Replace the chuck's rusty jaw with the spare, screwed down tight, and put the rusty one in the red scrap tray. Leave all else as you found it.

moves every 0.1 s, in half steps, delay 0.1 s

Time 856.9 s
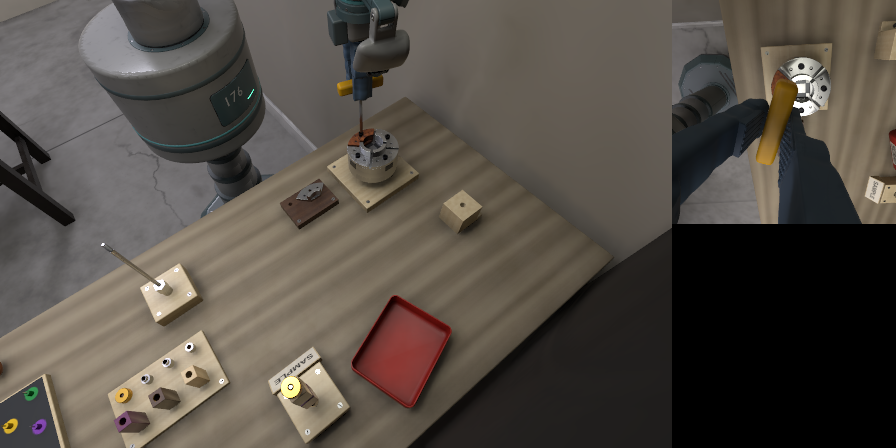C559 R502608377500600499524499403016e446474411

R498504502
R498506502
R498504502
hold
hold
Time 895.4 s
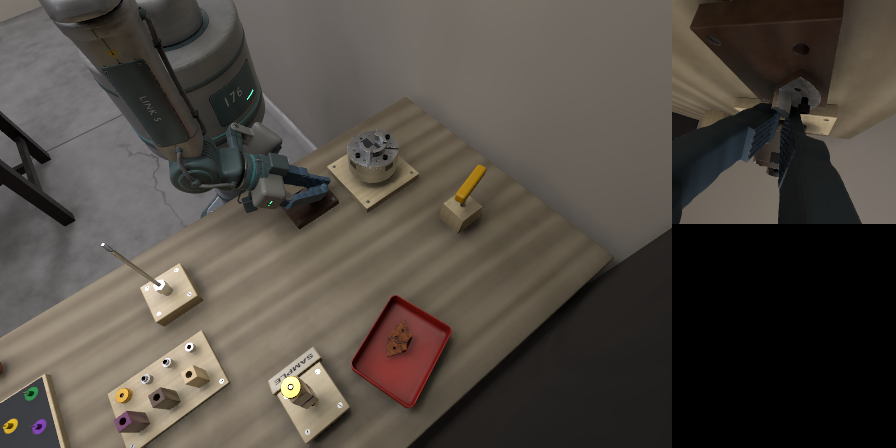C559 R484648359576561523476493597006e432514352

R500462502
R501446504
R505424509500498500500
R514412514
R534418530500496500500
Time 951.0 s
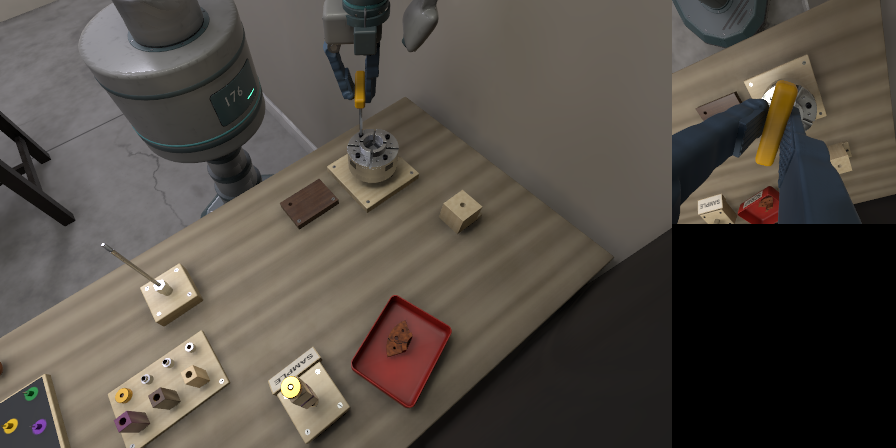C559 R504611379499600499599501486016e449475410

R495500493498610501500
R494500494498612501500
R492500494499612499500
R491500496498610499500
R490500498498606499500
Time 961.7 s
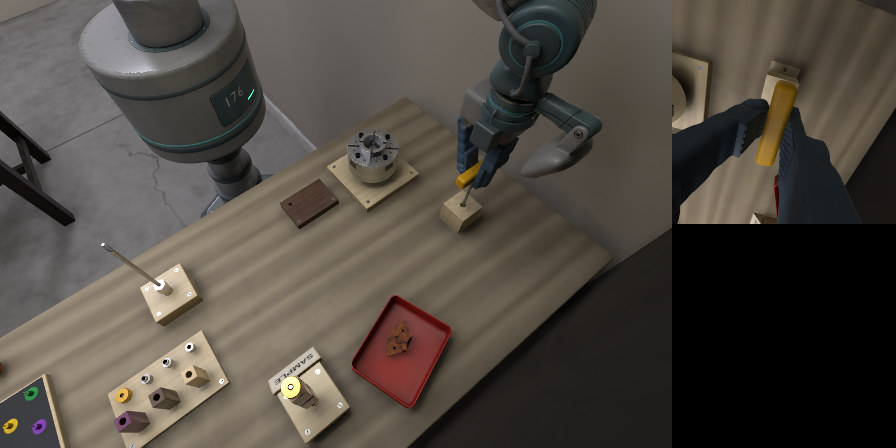C559 R549625340499600499559500419016e479516387

R497522500500500500513
R496508502
hold
R499496502
hold
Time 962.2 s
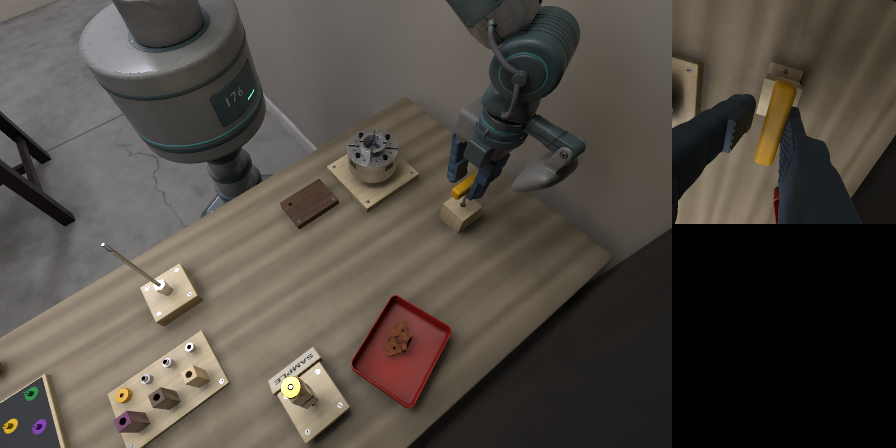C559 R549632340499600499559500419029e480519386

hold
hold
R500484500
R501468498500500500507
R500444497
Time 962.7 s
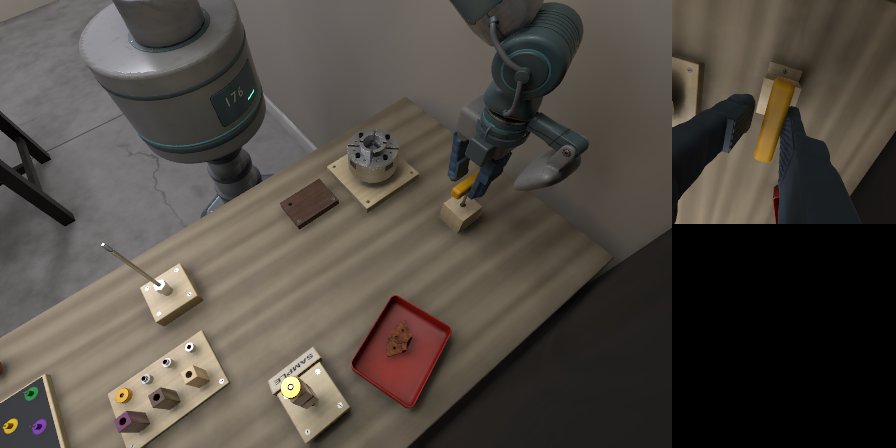C559 R549630340499600499559500419030e480519386

R496426502500500500530
R481414513
R464416526500500500532
R447432535
R439454539502500501514
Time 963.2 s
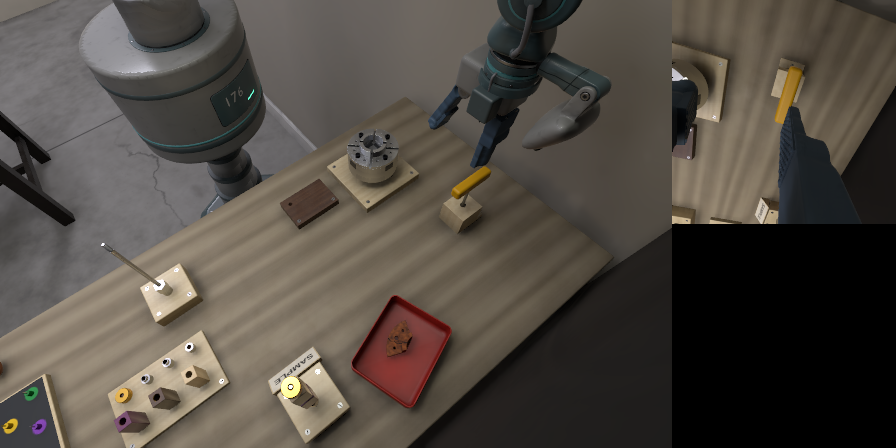C559 R544611343500600499559499419083e474506390

R448472534
R465484524
R483494513
hold
hold
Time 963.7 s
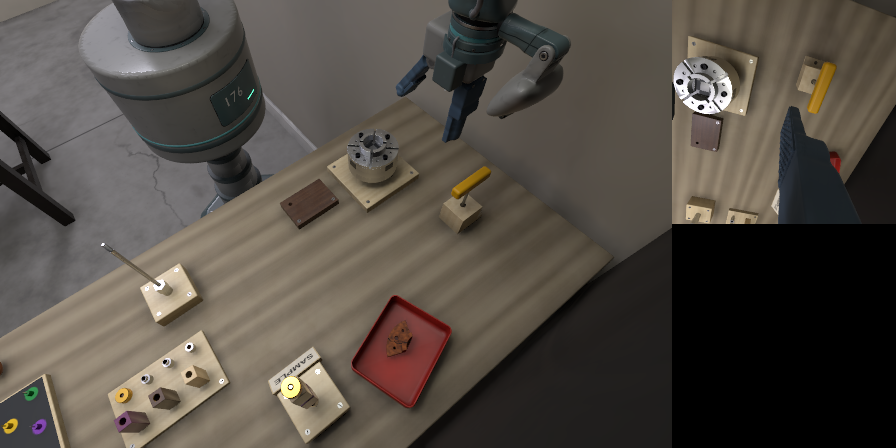C559 R535605349499600500559500419090e466494395

hold
R496496502
hold
hold
R499498502
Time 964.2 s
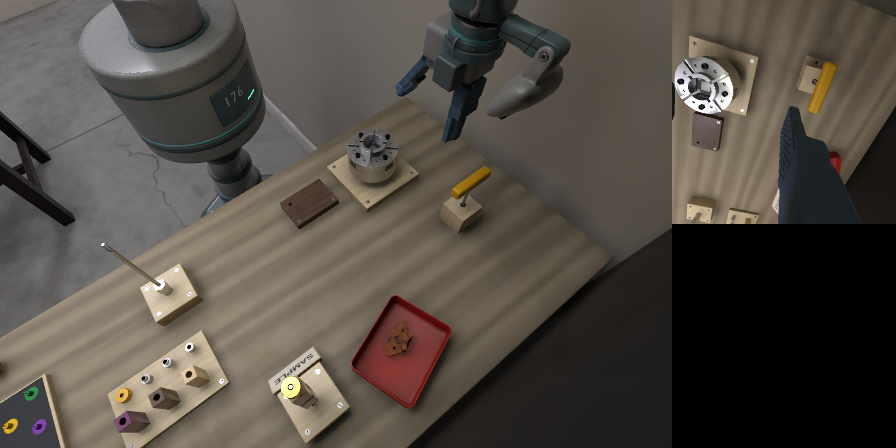C559 R535605349499600500559500419090e466494395

hold
hold
hold
hold
hold
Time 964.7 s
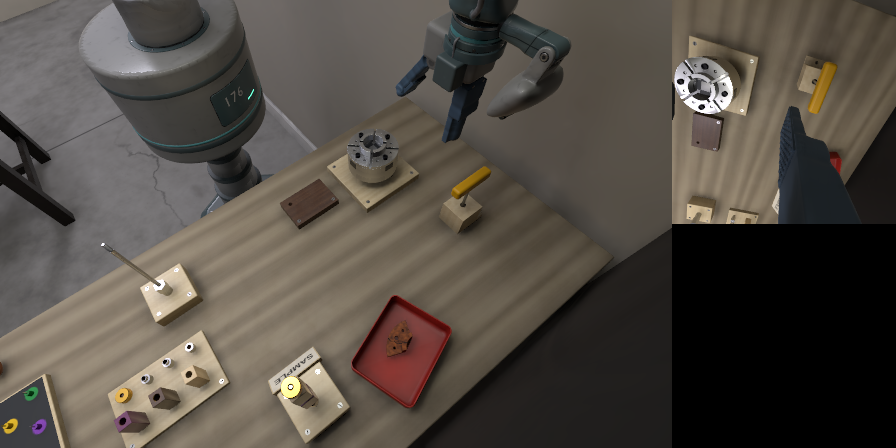C559 R535605349499600500559501419090e466494395

done
